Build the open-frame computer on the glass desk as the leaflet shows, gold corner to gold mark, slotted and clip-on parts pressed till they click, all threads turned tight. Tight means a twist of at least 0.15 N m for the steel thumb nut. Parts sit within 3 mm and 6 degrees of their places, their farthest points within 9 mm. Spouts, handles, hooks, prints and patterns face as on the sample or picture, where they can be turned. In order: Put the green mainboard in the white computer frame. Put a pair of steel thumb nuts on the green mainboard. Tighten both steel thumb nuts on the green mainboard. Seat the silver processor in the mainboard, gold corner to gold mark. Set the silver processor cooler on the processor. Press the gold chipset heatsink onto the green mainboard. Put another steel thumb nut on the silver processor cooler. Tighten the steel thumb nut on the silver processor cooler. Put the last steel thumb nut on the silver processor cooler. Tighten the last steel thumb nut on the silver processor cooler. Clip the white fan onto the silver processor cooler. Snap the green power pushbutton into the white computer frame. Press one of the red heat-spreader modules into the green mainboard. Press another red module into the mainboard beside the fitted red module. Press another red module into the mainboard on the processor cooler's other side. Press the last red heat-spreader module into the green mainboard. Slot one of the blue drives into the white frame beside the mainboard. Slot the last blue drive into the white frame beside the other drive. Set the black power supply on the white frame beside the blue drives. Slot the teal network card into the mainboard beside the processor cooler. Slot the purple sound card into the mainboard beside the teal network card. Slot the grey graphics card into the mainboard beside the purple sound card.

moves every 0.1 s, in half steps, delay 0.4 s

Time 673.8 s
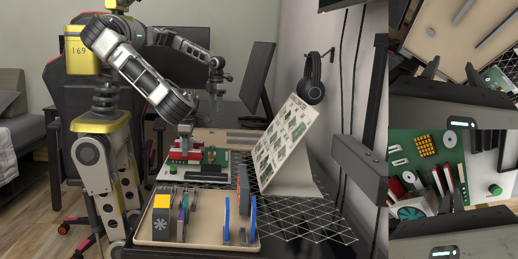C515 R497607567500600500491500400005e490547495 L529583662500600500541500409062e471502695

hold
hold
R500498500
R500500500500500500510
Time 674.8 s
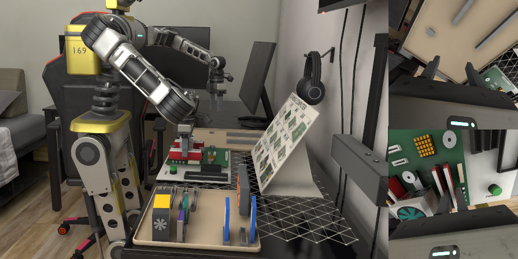C515 R497607567500600500491500400012e490547495 L530583662500600500541500409062e471502695

R508432472500490500500
R518448447498482500510
R530472418498472500500
R537490396500464500500e477452404
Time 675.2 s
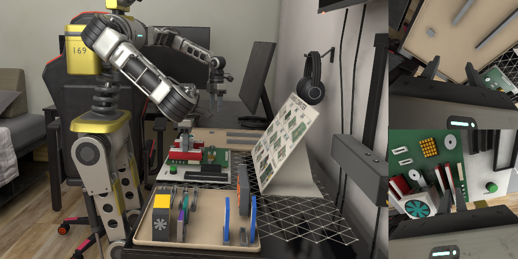C515 R497601567500600500491500400012e492545495 L530583663500600500541500409062e471502695

R540500385500460500500e463450399
R540500383500458500500e454450407
R538500384500458502500
R540500385500458500500
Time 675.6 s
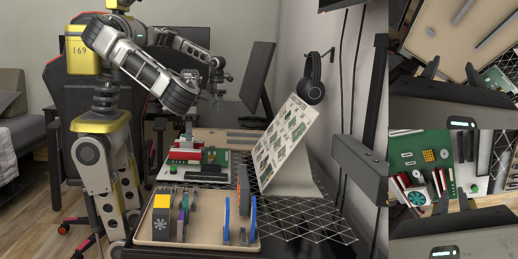C515 R501589556500600499504499400022e493538485 L530583663500600500541500409062e471502695

R540500383500458500500
R542500383500458500500
R542500383500456500500
R540500383500456500500
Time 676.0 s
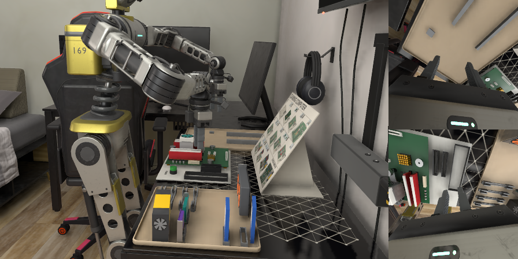C515 R509589531500600500534500406022e483527464 L530583662500600500541500409062e471502695

R540500385498458500500
R540500385498458500500
R540500385500458498500e483478487
R540500383500458498500
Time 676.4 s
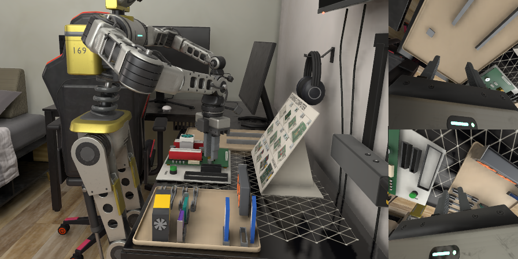C515 R519589506500600500561501421022e472519453 L530583663500600500541500409062e471502695

R540500383500456500500
R540500385498456500500
R540498389498458500500
R537498396500462500500
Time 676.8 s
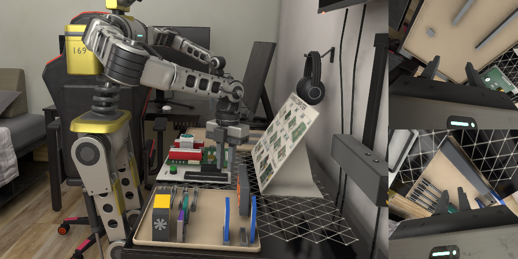C515 R527589481500600500582500443022e466514448 L530583663500600500541500409062e471502695

R528500422500470498500
R517502451498480498500
R508500476
hold
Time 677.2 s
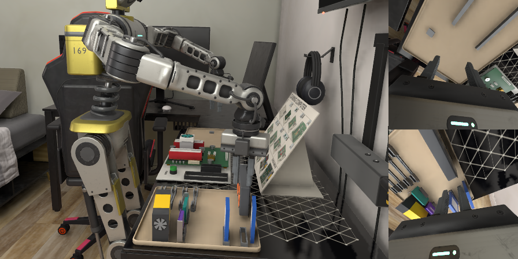C515 R536589456500600500596501471022e467514449 L530583662500600500541500409062e471502695

hold
hold
R500508500
R500516500
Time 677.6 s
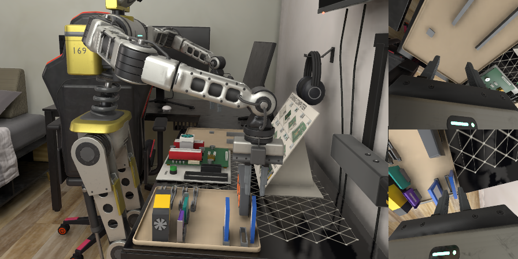C515 R540588444500600500599500486022e471515451 L530583663500600500541500409062e471502695

R500530500
R502538500
R500540500500500502500
R500534500
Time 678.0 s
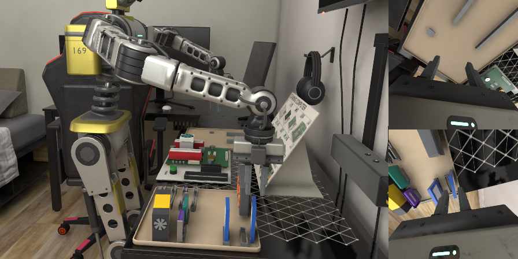C515 R540589444500600500599500486022e471515451 L530583663500600500541500409062e471502695

R500522500
R500512500
hold
R500502500
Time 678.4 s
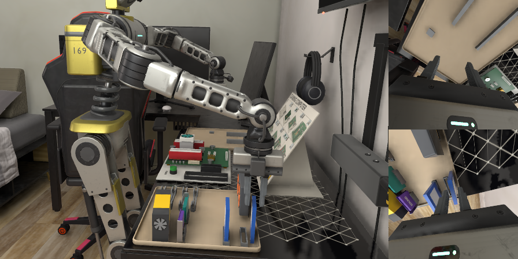C515 R541596444500600500599500486022e473518453 L530583662500600500541500409062e471502695

R500500500500500500478
hold
hold
hold
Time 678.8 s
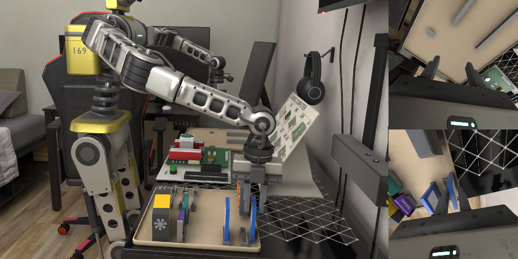C515 R540600444499600500599501486022e474520454 L530583663500600500541500409062e471502695

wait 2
R500494500
R500484500
R500464500
R500444500e489468485
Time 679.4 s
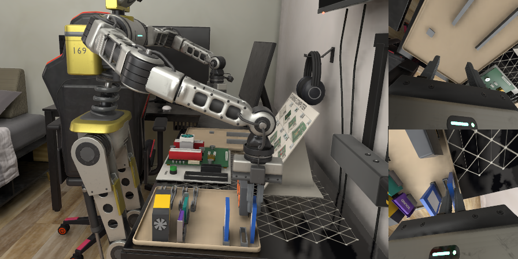C515 R540600444499600500599501486008e474520454 L530583662500600500541500409062e471502695

R500424500
R500412502
R500408504
R495414510500504500500
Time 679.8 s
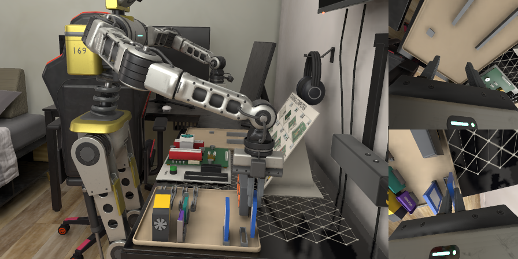C515 R541594444500600500599500486008e473518453 L530583662500600500541500409062e471502695

R486438533500514500500
R476464560500524500500
R466492588500534500500
R457510605502542500500
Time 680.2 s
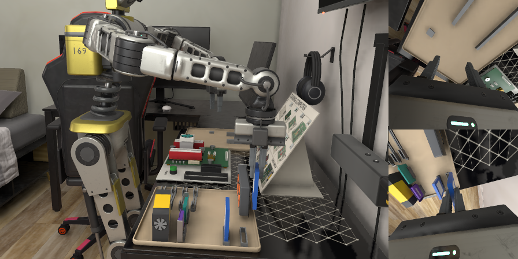C515 R540576444500600500599500486008e470511449 L530583662500600500541500409062e471502695

R452518613502546500500e486502495
R454518613502548500500e494498498
R454520613502546502500
R456520615502546502500
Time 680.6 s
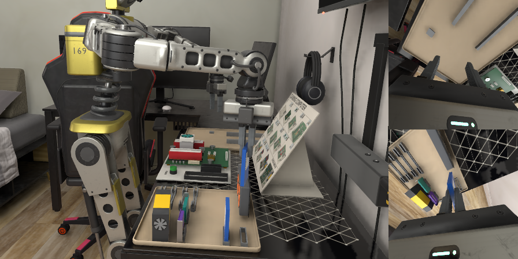C515 R534570459500600499594499466008e464508446 L530583663500600500541500409062e471502695

R462518616500548500500
R470518616500550500500
R484520619502550500500
R498520620502552500500
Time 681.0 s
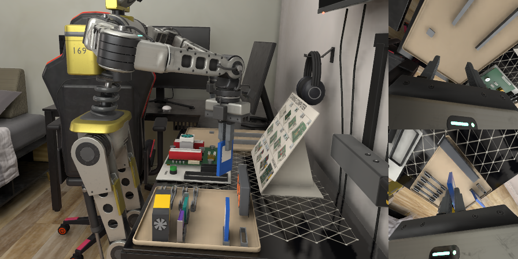C515 R524573483500600500577500437008e462508446 L530583663500600500541500409062e471502695

R504518621502552500500
R506518621500552500500e579532572
R508520621500554500500e574532581
R508522617500552500500e564536587
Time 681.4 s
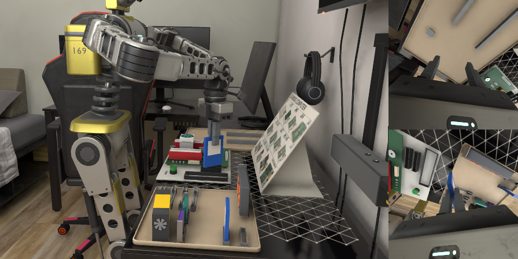C515 R519578508500600500550500413008e472514451 L530583662500600500541500409062e471502695

R505526601502544500500e548536582
R505530579502534500500
R503530546502520498500
R501524520500510500500
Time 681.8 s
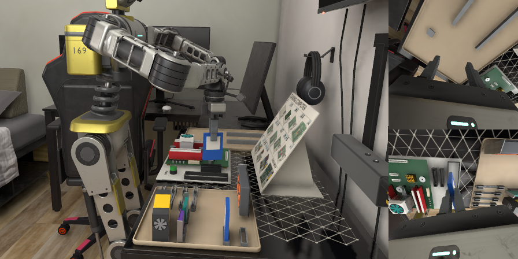C515 R520582534500600500513500401008e488521467 L530583663500600500541500409062e471502695

R500514504
R500504500500500500500
hold
hold
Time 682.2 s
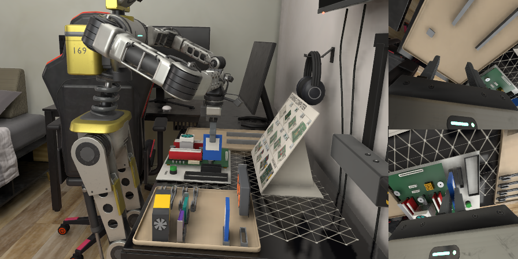C515 R521588549500600500492500400008e496528481 L530583663500600500541500409062e471502695

R500504500
R498510500
R498514500
R500514500
R500514500
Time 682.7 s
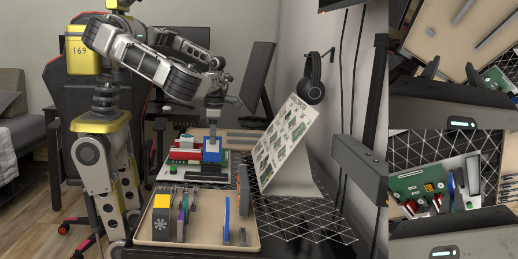C515 R521589549500600500491500400008e496529481 L530583662500600500541500409062e471502695

R500516500
R500520500
R500522500
R500518500
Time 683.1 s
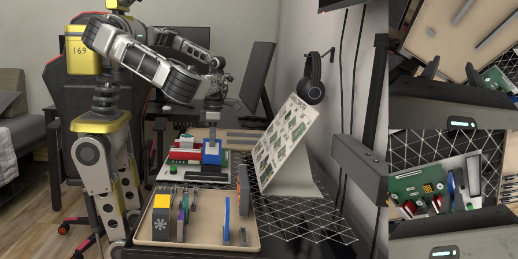C515 R521592549500600500491500400008e495530482 L530583663500600500541500409062e471502695

R500512500
hold
hold
R500506500
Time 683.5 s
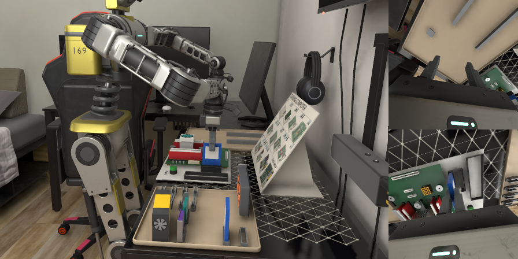C515 R521596549500600500491500400008e495532482 L530583663500600500541500409062e471502695

R500512500
R500520500
R500526498
R498532498
R500536498
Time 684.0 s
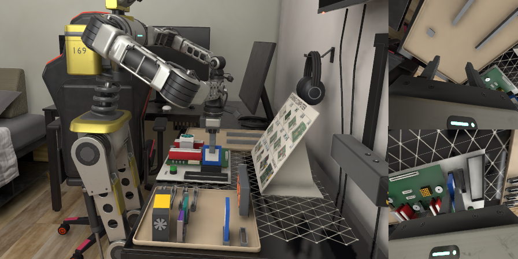C515 R521597549500600500491500400008e494533482 L530583663500600500541500409062e471502695

hold
hold
hold
R500526498
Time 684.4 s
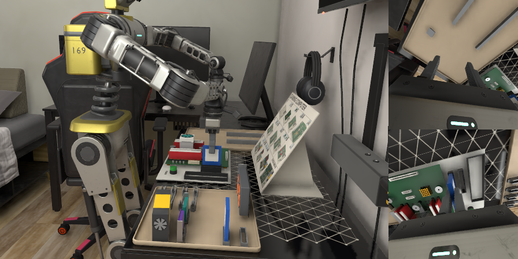C515 R520598549500600499491499400008e494533483 L529583663500600500541500409062e471502695

R500516498
R500506498
R500498500
R500496500
hold
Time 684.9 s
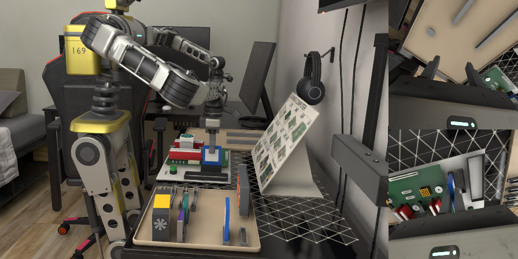C515 R520598549500600499491499400008e494533483 L529583663500600500541500409062e471502695

hold
R500498500
R500500500500500500510
R500500500500500500509
hold
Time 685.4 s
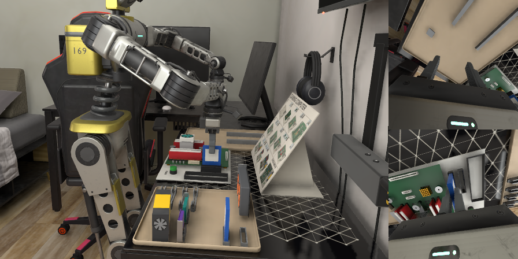C515 R520598549500600500491500400008e494533482 L530583663500600500541500409062e471502695

hold
R500500498
R500486498e504488496
R500468500e507480492
R500444500e509474493
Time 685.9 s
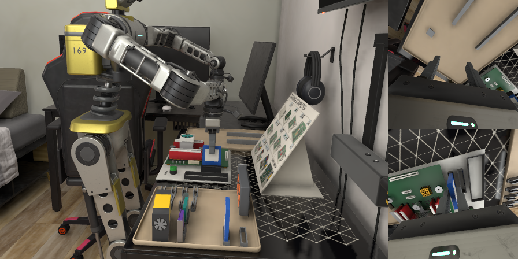C515 R521598549500600499491499400017e494533483 L530583663500600500541500409062e471502695

R500426494500504500500e509468487
R502430472500512500500
R502450444500524500506
R502476410500538500500
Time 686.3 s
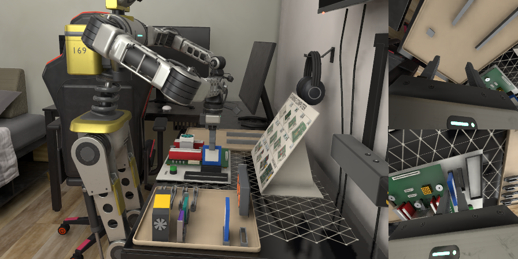C515 R520593549500600500491500400017e495531482 L530583663500600500541500409062e471502695

R504500386500546500500
R503512374500552502500
R503512372500554500500
R503512370500554500500e424474435
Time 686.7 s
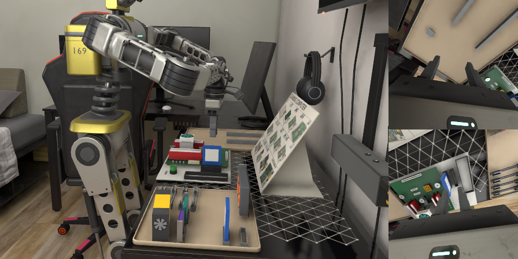C515 R521580540501600500479500402023e494525476 L530583663500600500541500409062e471502695

R505512370500552500500
R505512370500552500500
R503514370500554500500
R503512372500554500500
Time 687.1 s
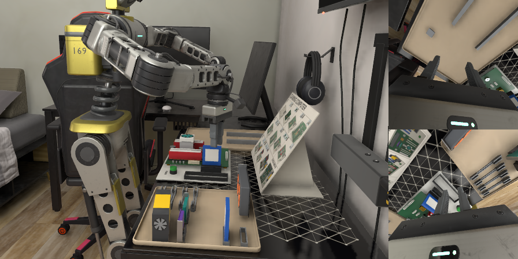C515 R522582513500600500443500418023e479522458 L530583662500600500541500409062e471502695

R505512372498552500500
R505512372498552500500
R505512372500552500500
R503510376500552500500
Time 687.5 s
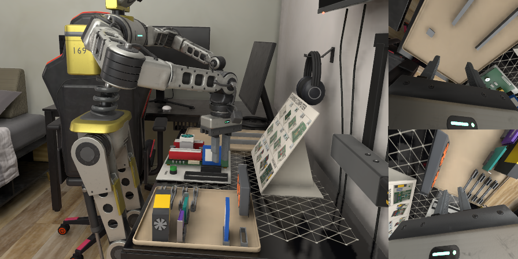C515 R523585485500600500415500447023e464517448 L530583663500600500541500409062e471502695

R502510384498548500500
R504508414498536500500e500496500
R502506446500522500500e504494500
R502502474500510500500
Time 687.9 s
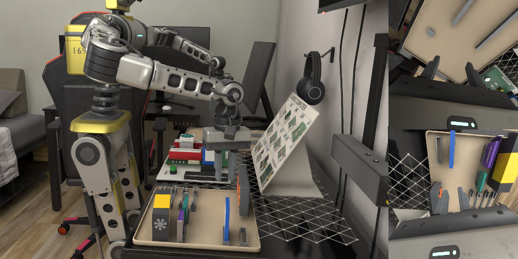C515 R524587457500600500401500483023e456514445 L530583663500600500541500409062e471502695

hold
hold
hold
hold
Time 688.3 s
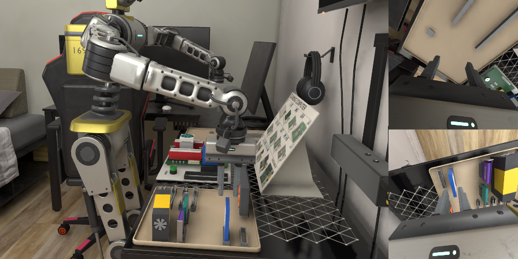C515 R524588441500600500400500507023e455513444 L530583663500600500541500409062e471502695

R500506502
R500514502
R500530500
R498540500
R498540500
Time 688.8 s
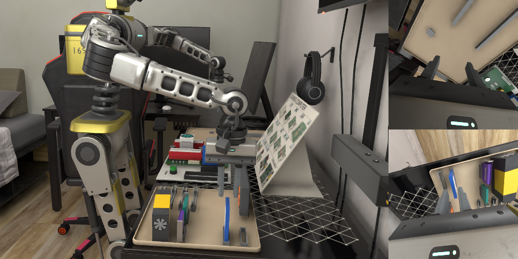C515 R524588441500600500400500507023e455513444 L530583663500600500541500409062e471502695

R500532500
R500522500
R500512500
R500506500
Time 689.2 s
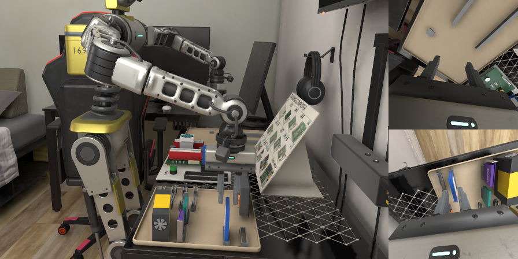C515 R524594441500600500400500507023e457515445 L530583663500600500541500409062e471502695

hold
hold
R500500500500500500477
hold
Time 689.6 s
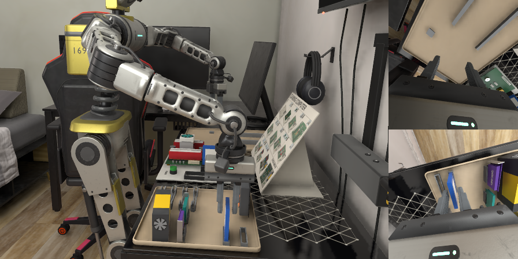C515 R524599441500600500400500507023e458517446 L530583662500600500541500409062e471502695

hold
hold
hold
hold
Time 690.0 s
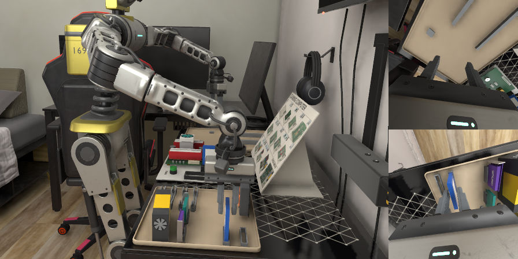C515 R524599441500600500400500507008e458517446 L530583663500600500541500409062e471502695

R500494500
R500484500
R500464500
R500446502
R501434512500496500500
R500436528500488500500
R498454560500474500500
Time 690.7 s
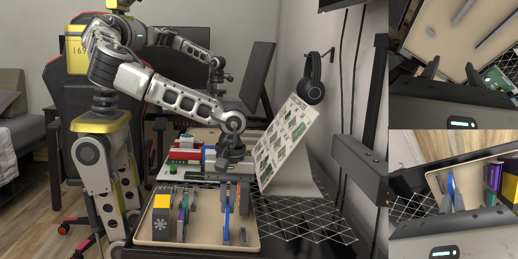C515 R524598441500600500400500507007e457517446 L530583662500600500541500409062e471502695

R496476590500460500500
R496492610500452500500
R496500618502448500500
R496504620502446500500e529510510
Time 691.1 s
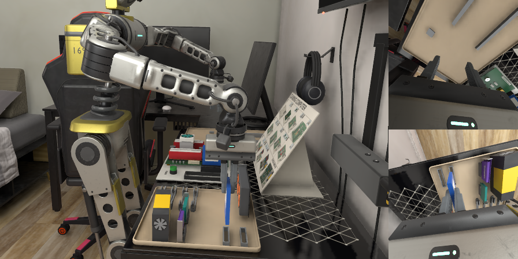C515 R524585444500600500400500503007e454512444 L530583662500600500541500409062e471502695

R495504622500446500500e539512515
R497502622500446500500
R495502622500448502500
R496502620500448500500
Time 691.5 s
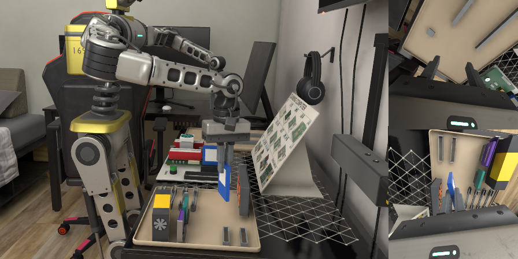C515 R523582466501600500405500470007e456513444 L530583663500600500541500409062e471502695

R496502620502446500500
R496502620502446500500e567522547
R496502620500448500500e572518555
R495500622500448500500
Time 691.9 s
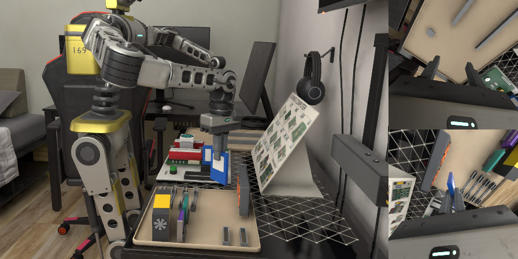C515 R522583492500600500424500435007e465517449 L530583663500600500541500409062e471501695

R496502618502448500500
R497512600502456500500
R497522576500466500500
R497524546500480500500
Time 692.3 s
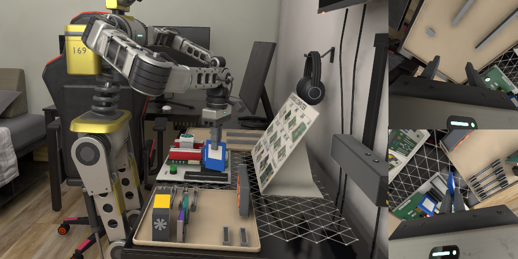C515 R521584518501600500456500410007e480522459 L530583662500600500541500409062e471502695

R499520520502492500500
R500512504502498500500
hold
hold
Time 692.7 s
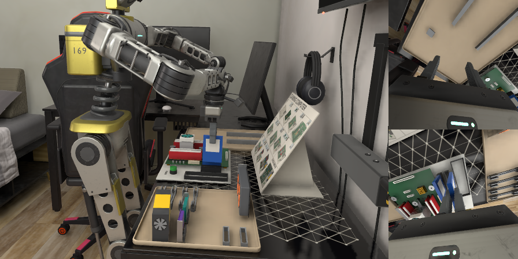C515 R520586539500600500487500401007e491527473 L530583663500600500541500409062e471502695

R500506500498500500500
R498510500
R498514500
R500514500
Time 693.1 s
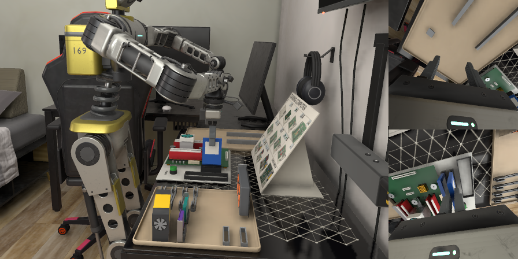C515 R520589542500600501491501400007e492529475 L530583662500600500541500409062e471502695

R500516500
R500516500
R500518498
R500520498
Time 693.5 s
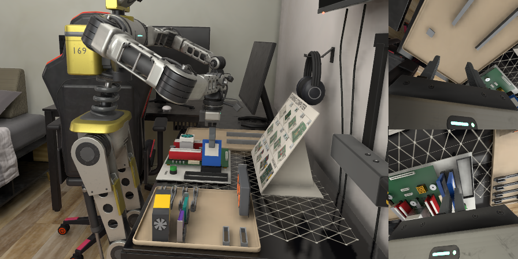C515 R520591542500600500491500400007e492530476 L530583663500600500541500409062e471502695

R500520500
R500514500
R500506500
hold
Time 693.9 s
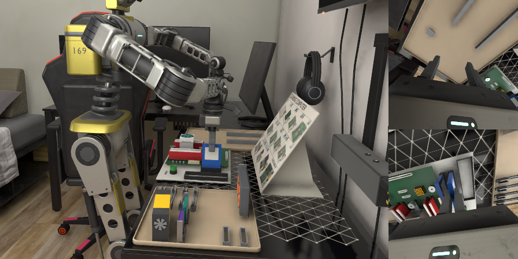C515 R520594542500600500491500400007e491531476 L530583663500600500541500409062e471502695

hold
R500506500
R500512500
R500520500
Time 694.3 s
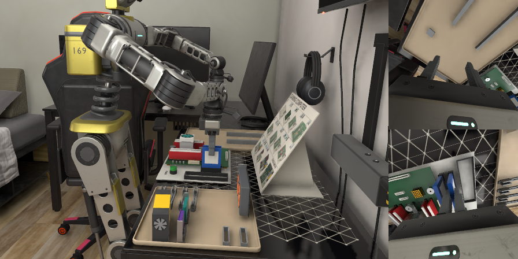C515 R520597542500600500491500400007e491532477 L530583663500600500541500409062e471502695

R500528500
R500532500
R500534498
hold
R500536500
hold
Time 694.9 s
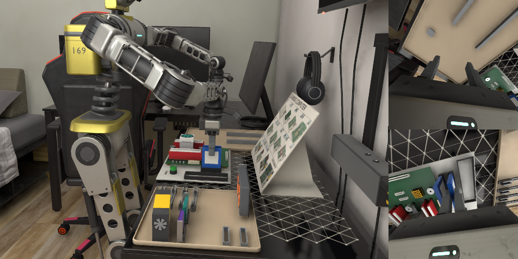C515 R520598542500600499491499400007e491533477 L529583663500600500541500409062e471502695

hold
R500526500e500502502
R500516500
R500508500
R500498500
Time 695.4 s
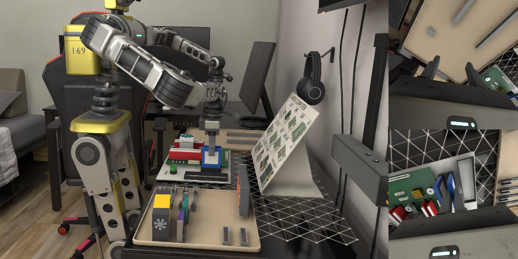C515 R520598542500600500491500400007e491533477 L529583662500600500541500409062e471502695

hold
R500496500
hold
hold
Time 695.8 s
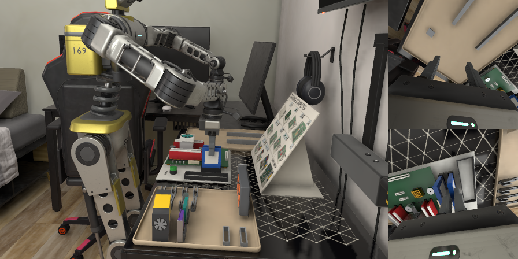C515 R520598542500600500491500400007e491532477 L529583663500600500541500409062e471502695

R500498500
R500500500500500500510
hold
R500500500
R500488500
R500472500
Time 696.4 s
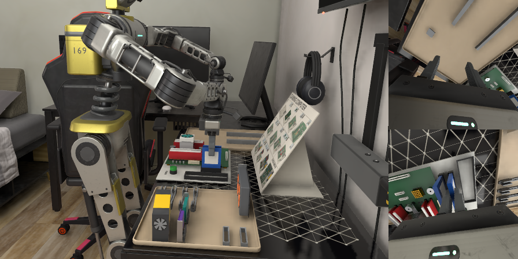C515 R520598542500600500491500400013e491532477 L530583663500600500541500409062e471502695

R500448498
R498430496500502500500
R491432479500508500500
R483448459500518500534
